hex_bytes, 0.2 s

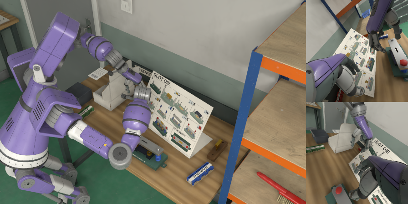R -82 1172 1213, -17 98 -9, 18 12 98, 52, tips 15 13 125, 24 80 126, 6 81 125, -10 40 66. L -105 1170 1380, -2 100 0, -99 -2 15, 45, tips 15 -17 125, 24 -77 126, 6 -77 125, -10 -41 66. Base. Camera 1398, 0 67 74, 100 1 0

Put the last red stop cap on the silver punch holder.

8358107F080B8187F57398008008008008008008008008008008008005EC82F6F9809802803871800800800800800800800800800800800800800800800
